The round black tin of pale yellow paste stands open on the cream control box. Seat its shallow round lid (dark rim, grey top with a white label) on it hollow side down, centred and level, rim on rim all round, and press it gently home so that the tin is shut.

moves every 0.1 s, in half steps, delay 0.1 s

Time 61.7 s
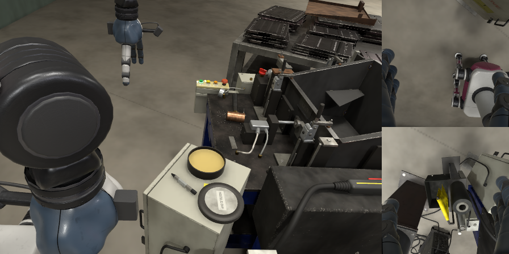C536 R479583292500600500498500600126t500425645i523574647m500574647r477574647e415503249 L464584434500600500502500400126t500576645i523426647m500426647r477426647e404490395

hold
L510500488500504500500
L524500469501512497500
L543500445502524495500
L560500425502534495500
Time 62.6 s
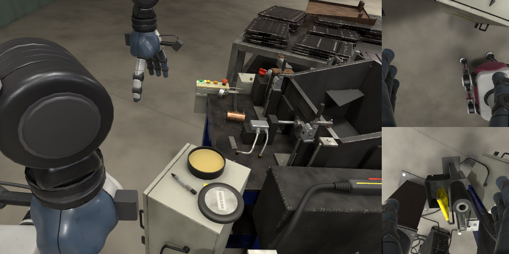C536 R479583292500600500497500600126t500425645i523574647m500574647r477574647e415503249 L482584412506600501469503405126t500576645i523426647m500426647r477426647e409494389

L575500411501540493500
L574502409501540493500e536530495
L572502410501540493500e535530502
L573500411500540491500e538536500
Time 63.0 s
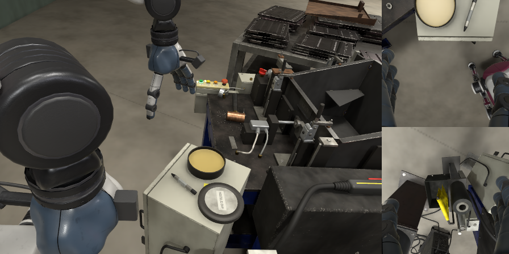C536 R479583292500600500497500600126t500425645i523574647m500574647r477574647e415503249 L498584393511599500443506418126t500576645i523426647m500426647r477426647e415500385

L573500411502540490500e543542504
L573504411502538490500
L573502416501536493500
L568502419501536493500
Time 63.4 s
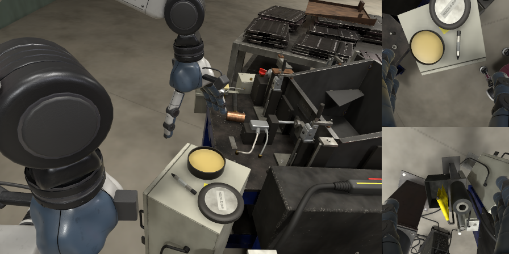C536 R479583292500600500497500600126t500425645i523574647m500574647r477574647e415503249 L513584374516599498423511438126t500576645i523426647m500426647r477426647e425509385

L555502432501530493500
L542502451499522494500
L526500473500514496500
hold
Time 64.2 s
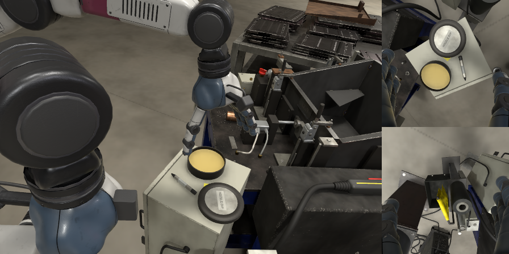C536 R479583292500600500498500600126t500425645i523574647m500574647r477574647e415503249 L525584361519598495412515455126t500576645i523426647m500426647r477426647e436527381

R504542500e517532493 L504546500e513514500
R507556501500500504500e521540489 L507562501500500504500e512512498
R504556500e521544484 L504558500e510508497
R498548501e521550475 L497548499e510508497
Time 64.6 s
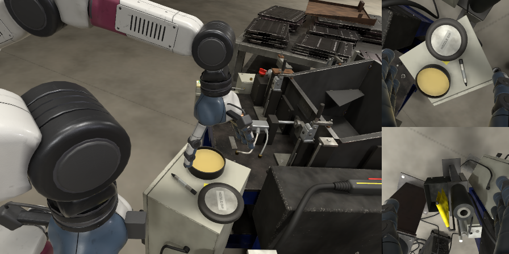C536 R480593292497600500498500600126t500425645i523574647m500574647r477574647e419509248 L526596361517598495411513455126t500576645i523426647m500426647r477426647e438529381

R499540503e524562460 L502540499e505506497
R498538501501500502500e528572454 L500536500e507508496
R500538500e531582452 L499536498e506510499
R500540500e535594447 L500540500e506512499
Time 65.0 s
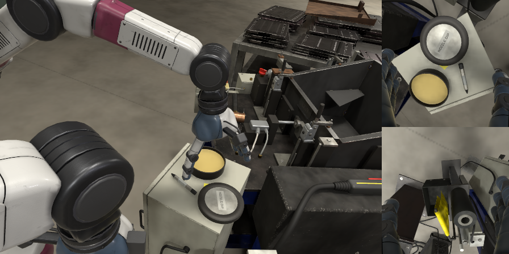C536 R480602292497600500498500600126t500425645i523574647m500574647r477574647e424522241 L526605361517598495411513455126t500576645i523426647m500426647r477426647e440531380

R500536500e532588454 L499538503499498503500e509512513
R499530498e527576465 L494534501500498504500e523512556
R498526501499500498500e525570471 L491530500e535520599
R498528501e524570473 L498524501499502498500e538532611
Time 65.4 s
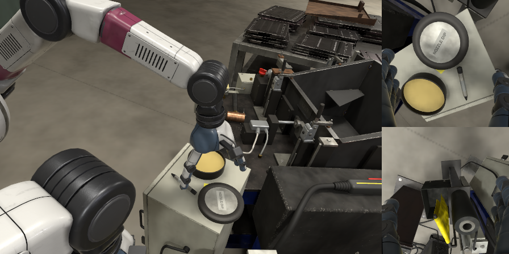C536 R480609292498600500498500600126t500425645i523574647m500574647r477574647e431540231 L524613361515599495412512455126t500576645i523426647m500426647r477426647e442533385

R497528499499500498500e524574473 L504516500500502496500e538546606
R497518499e522568477 L502506499500500496500e533548589
R497504499501500497500e510540485 L498494501500500496500e518532556
R496496500e502512495 L498490501e506512524
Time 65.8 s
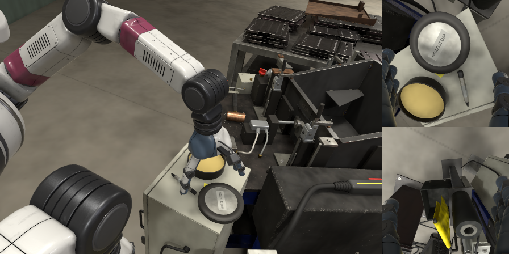C536 R480614292499600500498500600126t500425645i523574647m500574647r477574647e436555226 L525616361518598495412514455126t500576645i523426647m500426647r477426647e450542407

Re500500500
L500504500
hold
hold
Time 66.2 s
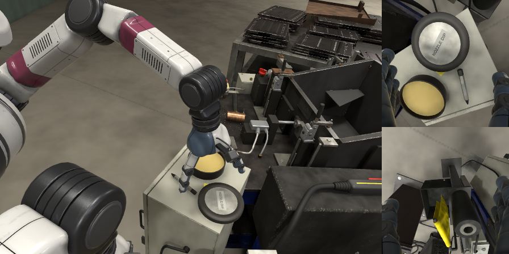C536 R479613292500600500498500600126t500425645i523574647m500574647r477574647e436556225 L525615361519598495412515455126t500576645i523426647m500426647r477426647e450543410

L501500515502500504500e507510512
L503500532502500508500e514522527
L507506551503500514500e523536535
L509506563505500518500e523540535
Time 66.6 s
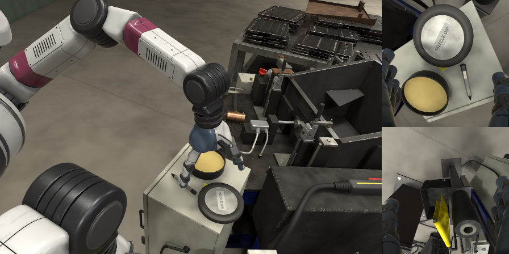C536 R479613292500600500498500600126t500425645i523574647m500574647r477574647e436556225 L525615365515599496411512455126t500576645i523426647m500426647r477426647e452545413

L511502567505500518500
L508502562504500516500
L506504546505500513500
L503504532503500510500
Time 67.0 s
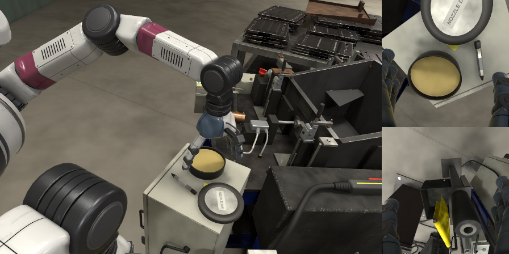C536 R479613292500600500498500600126t500425645i523574647m500574647r477574647e436556225 L526616378503600499410502456126t500576645i523426647m500426647r477426647e455552418

L501500515
hold
hold
hold
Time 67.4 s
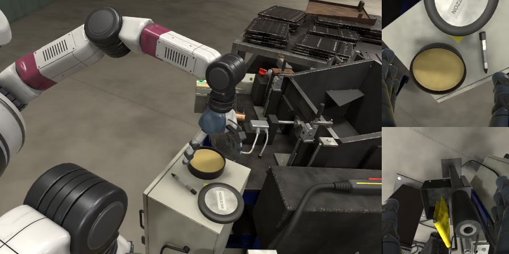C536 R479613292500600500498500600126t500425645i523574647m500574647r477574647e436556225 L527616381500600499410500456126t500576645i523426647m500426647r477426647e456553419

hold
L506506481
L512514459
L520522435
L524526422
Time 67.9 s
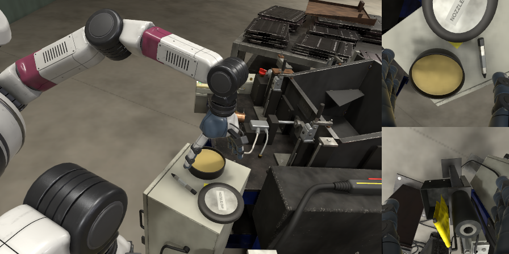C536 R479613292500600500498500600126t500425645i523574647m500574647r477574647e436556225 L528617377500600500410500456126t500576645i523426647m500426647r477426647e458555415

L523526415
L521524421
L517520439
L512514459
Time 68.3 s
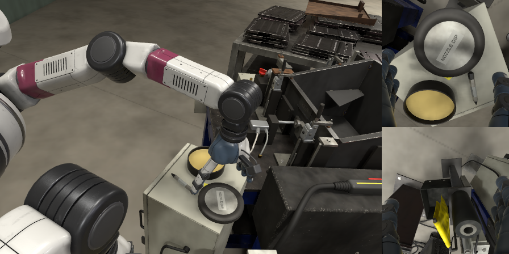C536 R479613292500600500498500600126t500425645i523574647m500574647r477574647e436556225 L533622361500600500410499456126t500576645i523426647m500426647r477426647e462563398

L506506481
L502502495
hold
hold
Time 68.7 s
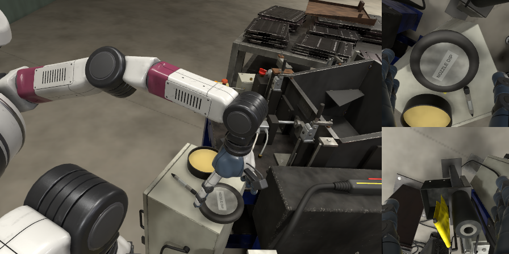C536 R479613292500600500498500600126t500425645i523574647m500574647r477574647e436556225 L534624355500600500410500456126t500576645i523426647m500426647r477426647e463567391

hold
L498514505502500499500
L495528512
L497534511e504502525
L500534504e505510518
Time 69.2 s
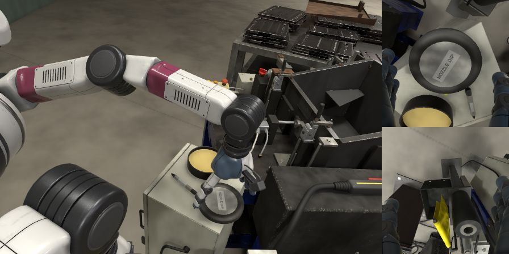C536 R479613292500600500498500600126t500425645i523574647m500574647r477574647e436556225 L534627356500600501410500456126t500576645i523426647m500426647r477426647e463567393

R500500500 L500530500e504512512
L500522500
L500516500
L500514500
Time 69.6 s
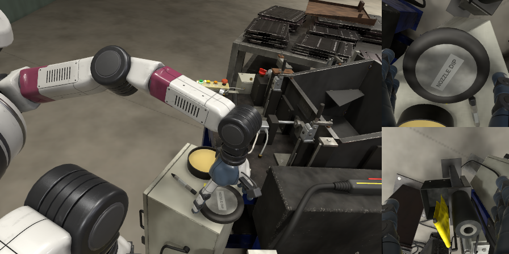C536 R479613292500600500498500600126t500425645i523574647m500574647r477574647e436556225 L534633357500600500410501456126t500576645i523426647m500426647r477426647e464569396

hold
hold
Lt500495500i500504500m500504500r500504500
Lt500488500i500512500m500512500r500512500
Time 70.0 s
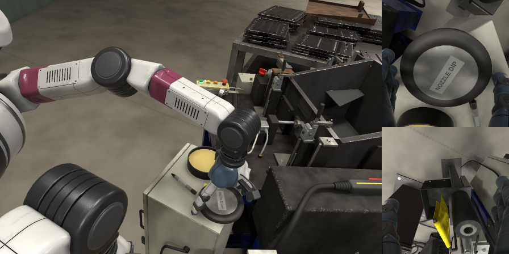C536 R479613292500600500498500600126t500425645i523574647m500574647r477574647e436556225 L534634357500600500410500456126t500576645i523426647m500426647r477426647e465569396

Lt500488500i500512500m500512500r500512500
Lt500489500i500511500m500511500r500512500
Lt500501501i500501500m500501501r500503501
Lt500490504i500503501m500507502r500504501
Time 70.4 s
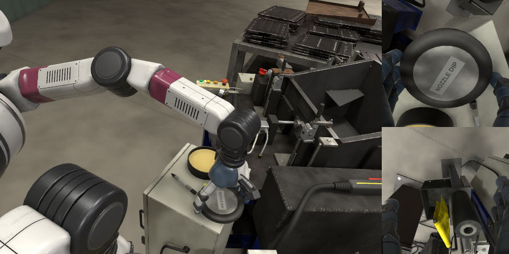C536 R479613292500600500498500600126t500425645i523574647m500574647r477574647e436556225 L534634357500600500410500456117t500569644i523438647m500434646r477436646e465569396

Lt500476505i500509502m500513503r500509502
Lt500466505i500514503m500518503r500514503
Lt500468504i500514502
L500492500t500467502i500517501m500521502r500516502
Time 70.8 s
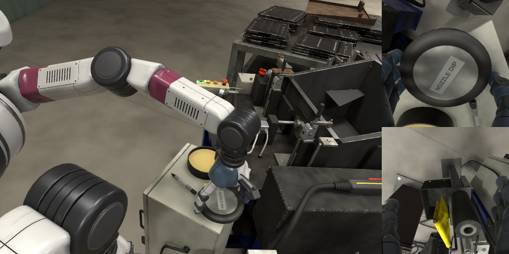C536 R479613292500600500498500600126t500425645i523574647m500574647r477574647e436556225 L534634357500600500410500456116t500568646i523438647m500434646r477438647e465569396

L500480500
L502464499
L500456500
L500460500
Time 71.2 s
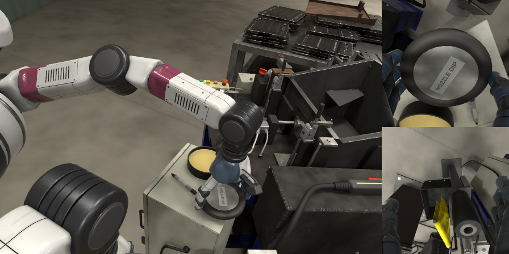C536 R479613292500600500498500600126t500425645i523574647m500574647r477574647e436556225 L534629357500600500410501456115t500568645i523439647m500435646r477439647e464568395

L500470500
L500482500
hold
L500500500
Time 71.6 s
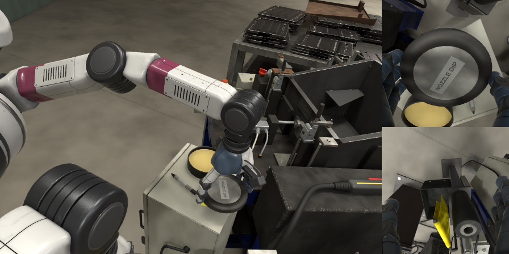C536 R479613292500600500498500600126t500425645i523574647m500574647r477574647e436556225 L534623357500600500410500456115t500568645i523439647m500435646r477439647e463566394

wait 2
L495500521503500501500
L489502544507500501500
L484502572511500503500
L479502588512500505500i500517502r500514501
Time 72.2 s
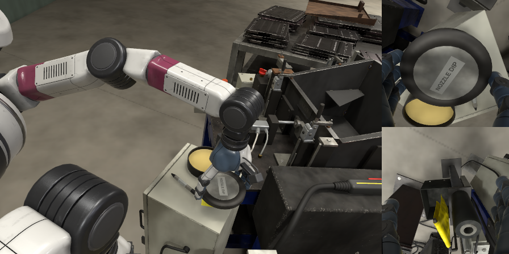C536 R479613292500600500498500600126t500425645i523574647m500574647r477574647e436556225 L533624362500600503410501456115t500568645i523439647m500435646r477439647e463563398

L477502598513500507500e489476565
L477504594514500506500e487482561
L483510570
L489514544
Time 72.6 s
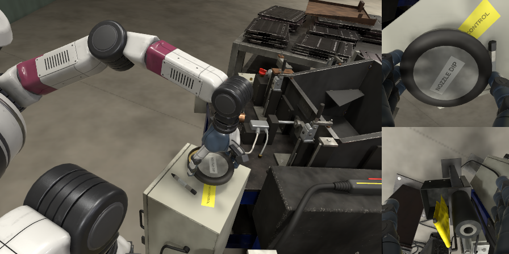C536 R479613292500600500498500600126t500425645i523574647m500574647r477574647e436556225 L528624381497599512410502456115t500568645i523439647m500435646r477439647e460558411

L493510529
L494504523
L495502521
L497502515
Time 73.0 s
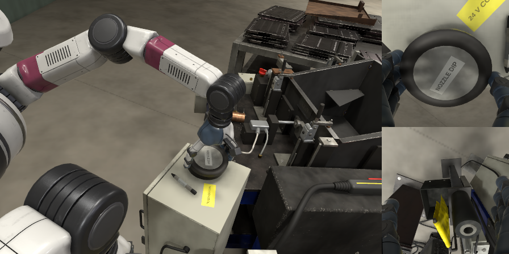C536 R479613292500600500498500600126t500425645i523574647m500574647r477574647e436556225 L526626389496599513410502456115t500568645i523439647m500435646r477439647e458556417

L498504510495500498500
L498506505487500498500
L498508505485500497500
L500508504485498497500t500468503m500522503
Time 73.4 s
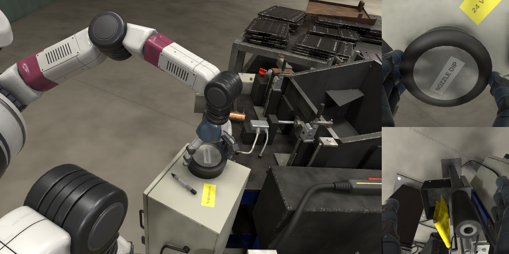C536 R479613292500600500498500600126t500425645i523574647m500574647r477574647e436556225 L525627391497600509410501456115t500568645i523439647m500435646r477439647e457556421

hold
hold
L499500498
hold
hold
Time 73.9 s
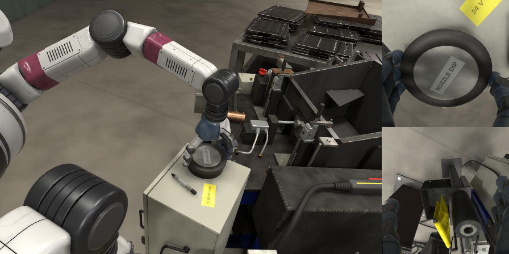C536 R479613292500600500498500600126t500425645i523574647m500574647r477574647e436556225 L525628391498600502411500455115t500568645i523439647m500435646r477439647e456556425

L500504500
L500508500
L500512500
L500512500
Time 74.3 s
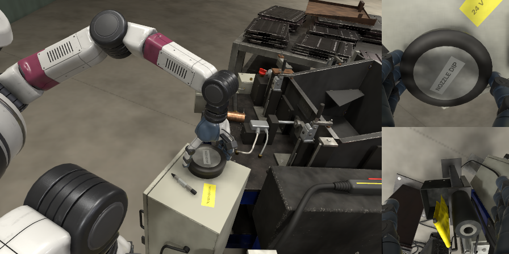C536 R479613292500600500498500600126t500425645i523574647m500574647r477574647e436556225 L525629391498600502411500455115t500568645i523439647m500435646r477439647e456556425

L500516500
L500518500
L500520500
L500518500
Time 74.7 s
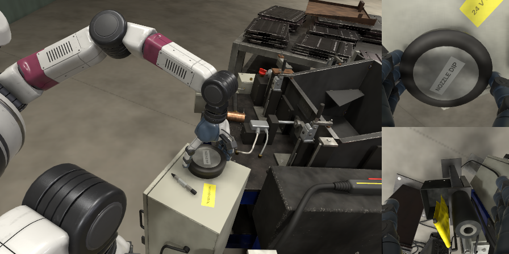C536 R479613292500600500498500600126t500425645i523574647m500574647r477574647e436556225 L525630391499600502411500455115t500568645i523439647m500435646r477439647e457557425

L500510500t500467503i500516502m500519503r500516502
L500502500
L500498500
L500496500
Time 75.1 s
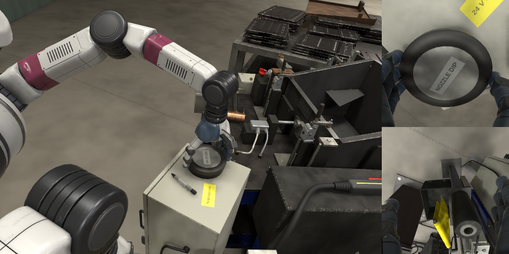C536 R479614292499600500498500600126t500425645i523574647m500574647r477574647e436557225 L525629391498600502411499455115t500568645i523439647m500435646r477439647e457557425

L500494500
hold
hold
hold
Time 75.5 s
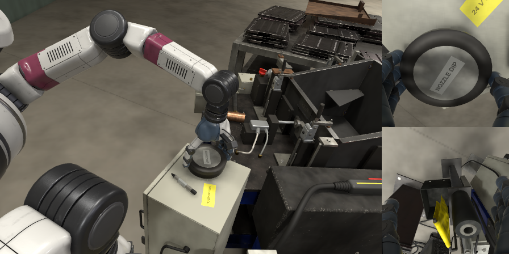C536 R479613292500600500498500600126t500425645i523574647m500574647r477574647e436557225 L525629391498600502411500455115t500568645i523439647m500435646r477439647e456556425

hold
L500502500
L500504500t500475504i500512502m500515503r500512502
Lt500492502i500504501m500505501r500504501
Lt500501500i500499500m500499500r500499500
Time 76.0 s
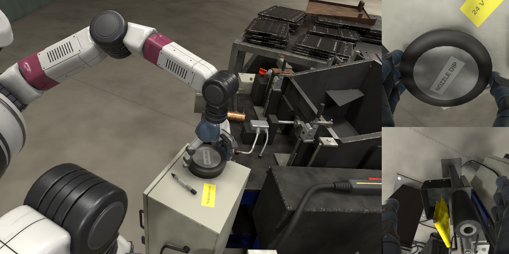C536 R479613292500600500498500600126t500425645i523574647m500574647r477574647e436556225 L526629391498600502411500455116t500568645i523438647m500435646r477439647e457556425

Lt500502500i500498500m500498500r500498500
Lt500503500i500497500m500497500r500497500
Lt500503500i500496500m500496500r500496500
L500502500t500506500i500490500m500494500r500490500
Lt500504500
Lm500498501
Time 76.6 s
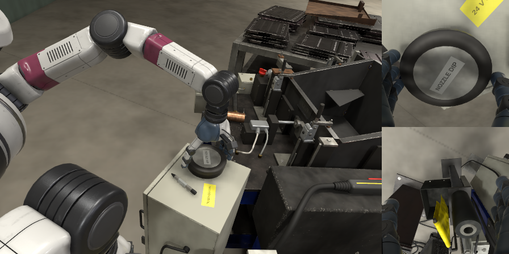C536 R479613292500600500498500600126t500425645i523574647m500574647r477574647e436556225 L526629391498600502411500455126t500575645i523428646m500427646r477429647e457556425

hold
L500498500
L500486500
L500470500
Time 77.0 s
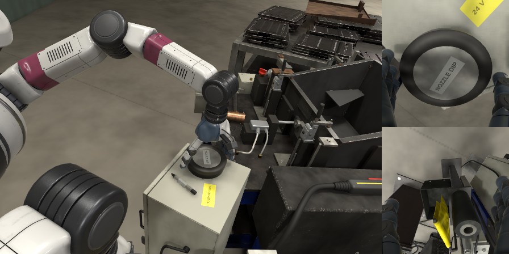C536 R479613292500600500498500600126t500425645i523574647m500574647r477574647e436556225 L526629391498600502411500455126t500576645i523426646m500426647r477426646e457556425

L500448500e489486501
L499430498e490482498
L498416492
L498412483
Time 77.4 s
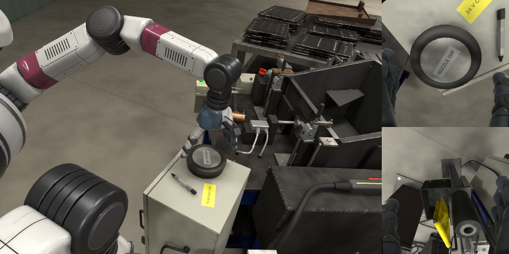C536 R479613292500600500498500600126t500425645i523574647m500574647r477574647e436556225 L525617391499600502411500455126t500576645i523426646m500426647r477426647e455554425

L499428478
L499448478
L499474485
L499490494
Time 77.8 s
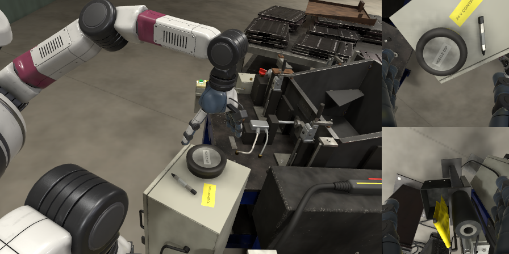C536 R479613292499600500498500600126t500425645i523574647m500574647r477574647e436556225 L525603387498600502411500455126t500576645i523426646m500426647r477426647e454549419

hold
hold
hold
hold
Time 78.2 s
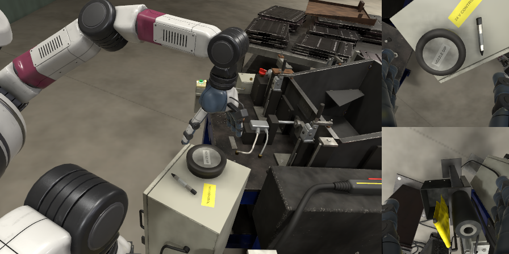C536 R479613292500600500498500600126t500425645i523574647m500574647r477574647e436556225 L525603386498600502411500455126t500576645i523426646m500426647r477426647e454549418

hold
hold
hold
hold
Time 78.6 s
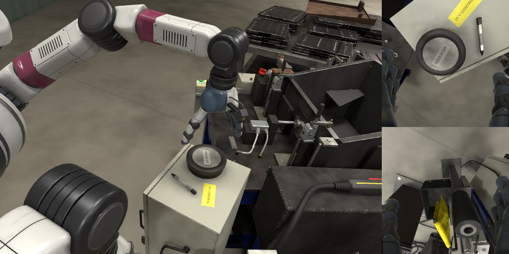C536 R479613292500600500498500600126t500425645i523574647m500574647r477574647e436556225 L525603386498600502411500455126t500576645i523426646m500426647r477426647e454549418

done
